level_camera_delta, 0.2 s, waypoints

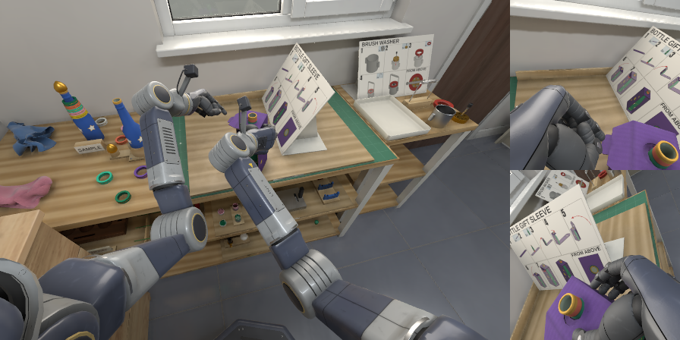R 0 433 548, -27 38 88, 95 26 17, 57, tips 18 10 124, 21 82 126, 4 82 125, -12 81 121, -27 79 109. L -100 414 596, 71 69 15, 21 0 -98, 0, tips 21 -44 80, 17 -48 124, 6 -44 74, -10 -40 66, -22 -39 60. Base. Head 7 49. Camera 1393, 0 76 65, 100 0 0

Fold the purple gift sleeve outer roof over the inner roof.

R502502499500500500498t497502501i500500500m500499500r500501500l500500500 L507502501500499504501t500500500i500500500m500500500r500500500l500500500 B500500500
